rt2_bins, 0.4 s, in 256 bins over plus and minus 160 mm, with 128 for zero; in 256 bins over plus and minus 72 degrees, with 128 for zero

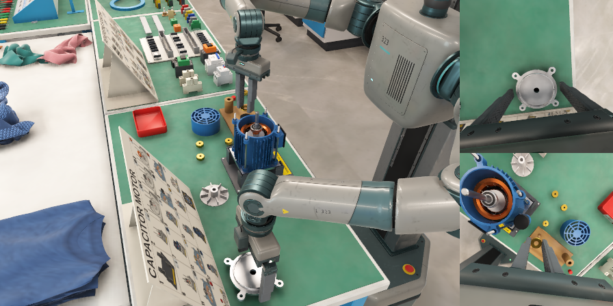R 520 -138 964, 0 0 -100, 52 -86 0, 29. L 672 335 846, 1 0 -100, 0 100 0, 123. Base. Camera 878 769 1621, -24 -71 -66, -95 32 0

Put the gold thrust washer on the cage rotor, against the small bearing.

0 137 190 185 128 128 92 203 128 128 128 128 128 128 9 128 128 128
